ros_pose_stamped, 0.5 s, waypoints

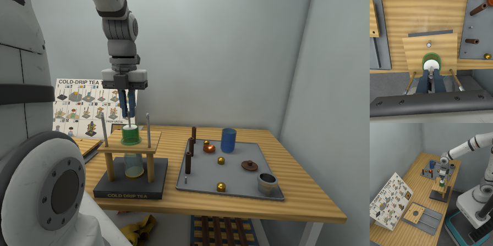R 342 243 240, 0 1 -100, 66 -75 -1, 11. Base. Camera 67 -223 414, 69 62 -37, 67 -74 2
pose: {position: {x: 0.3424, y: 0.2426, z: 0.2401}, orientation: {x: -0.936, y: -0.353, z: -0.003, w: 0.005}}
gripper: {position: 0.0107}
base: {forward: 0.0000, left: 0.0000, turn_left: 0.000}

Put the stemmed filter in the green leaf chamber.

pose: {position: {x: 0.3423, y: 0.2424, z: 0.1861}, orientation: {x: -0.937, y: -0.349, z: -0.002, w: -0.002}}
gripper: {position: 0.0001}
base: {forward: -0.0006, left: 0.0000, turn_left: 0.000}
